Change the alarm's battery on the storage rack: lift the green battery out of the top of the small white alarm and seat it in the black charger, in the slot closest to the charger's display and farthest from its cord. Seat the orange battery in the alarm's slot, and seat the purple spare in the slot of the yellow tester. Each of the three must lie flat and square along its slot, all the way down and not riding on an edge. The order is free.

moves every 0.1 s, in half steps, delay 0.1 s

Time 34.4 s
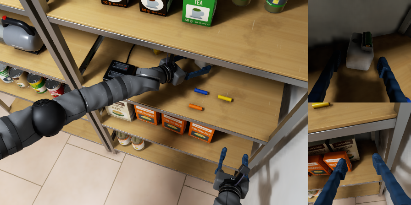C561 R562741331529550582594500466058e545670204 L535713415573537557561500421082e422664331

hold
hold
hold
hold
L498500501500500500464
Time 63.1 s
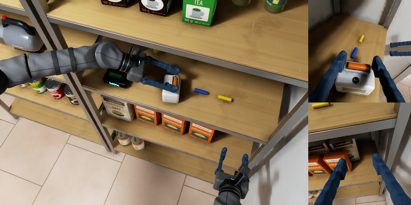C561 R562741331529550582594500466058e545670204 L511701384589544490489500401061e378656358

L489466483495492480500
L490468467493482468500
L491472460489474461500
L491480455489468459500
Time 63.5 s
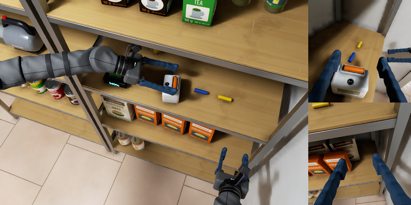C561 R562741331529549582594500467058e545670204 L510696380595531496496498400082e370661357

L493484459486464462500
L495492462485462470500
L495496467486462476500
L495502471485460483500
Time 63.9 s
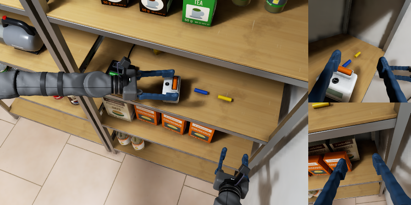C561 R562741331529550582594500467058e545670204 L509694374598514514515490402082e365665356

L492508475485456487500
L493510477483454493500
L494514479483450497500
L493516481481448503500
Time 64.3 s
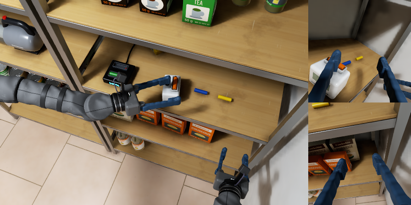C561 R562741331529550582594500466058e545670204 L509695370593510536537479409082e368665356

L492520484481446507500
L493520486482444509500
L494520487484444512500
L492520488483444515500
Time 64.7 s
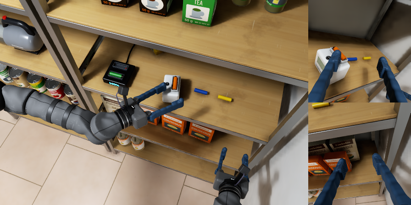C561 R562741331529550582594500466058e545670204 L508698368578518559562473426082e377673351

L491520491484442517500
L489522492486440521500
L490524494489438523500e610556412
L491526495492436529500
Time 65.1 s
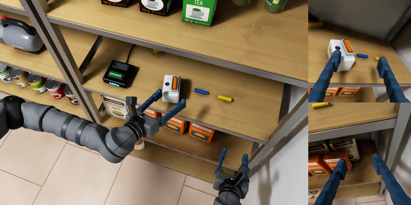C561 R562741331529550582594500466058e545670204 L506701367554531578584475452082e391682341

L490526498495436531500
L491526500498444532500
L490526503502454530500
L492526506503470525500
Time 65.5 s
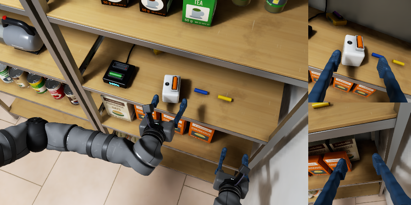C561 R562741331529550582594500466058e545670204 L505705367522539589598490480082e409687326

L495522509504482521500
L498518510503492514500
L500512509
hold
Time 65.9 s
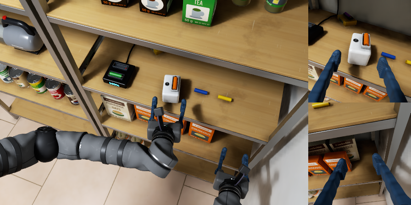C561 R562741331529550582594500466058e545670204 L505708368511539591599499488082e415686321

L502504504501500502500
hold
hold
hold
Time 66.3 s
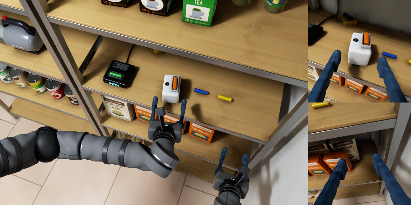C561 R562741331529550582594500466058e545670204 L505709368511539591599500488082e415686321

L501504506
L501510515
L503516528
L504520536
L505518538
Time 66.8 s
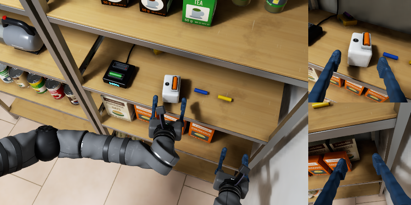C561 R562741331529550582594500466058e545670204 L505711372511539592599500488082e415685322

L505516533
L504510527
L504508521
hold
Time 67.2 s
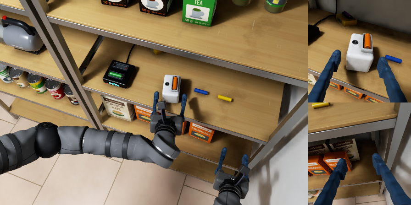C561 R562741331529550582594500466058e545670204 L506713376511539591599500488082e416683323

L500504509
hold
hold
hold
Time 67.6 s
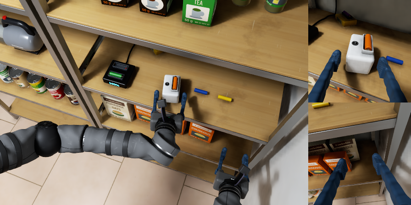C561 R562741331529550582594500466058e545670204 L506713378511539591599500488082e415683324

hold
L500500500500500500464
hold
hold
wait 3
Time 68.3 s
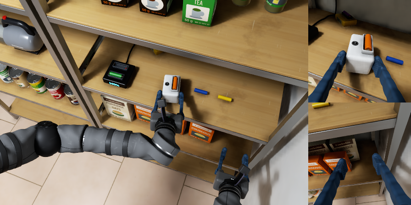C561 R562741331529550582594500466058e545670204 L506713378511539591599500488059e415683324

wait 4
L502490499
L504482503498500501500
L512472512493506504500
L524470526485512505500
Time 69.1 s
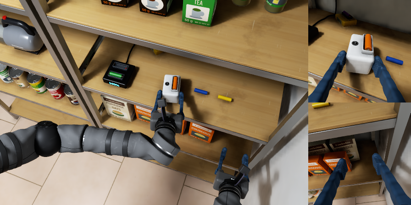C561 R562741331529550582594500466058e545670204 L506712378511540591599501488059e416682324

L541468542478526509500
L554470556473538509500
L561472564472546507500
L562476567474550502500
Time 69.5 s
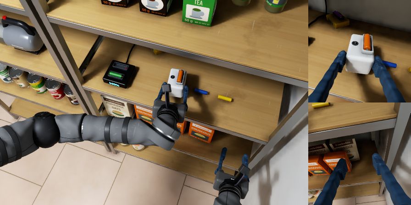C561 R562741331529550582594500466058e545670204 L512708384521551583597503474059e415673333

L562480567479552497500
L561486568484552495500
L556492568491550491500
L552498568496546488500
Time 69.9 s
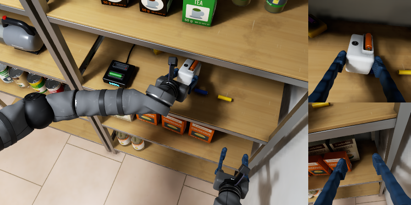C561 R562741331529550582594500466058e545670204 L522705395542560568586498449059e412664341

L549504567505542487500
L544510567512538483500
L538518564518534482500
L531524558524530481500
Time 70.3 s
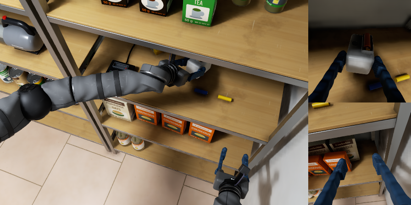C561 R562741331529550582594500466058e545670204 L530706405560556557572494431059e412660342

L524528548526522485500
L518530536525516488500
L512528523518508491500
L506524513513504494500
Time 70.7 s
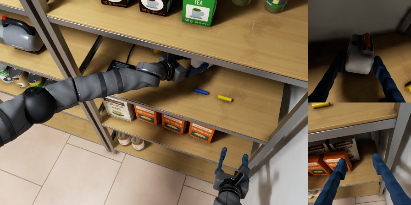C561 R562741331529550582594500466058e545670204 L534710413571543556563498422059e417662337

L501518506507502496500
L501512502
hold
hold
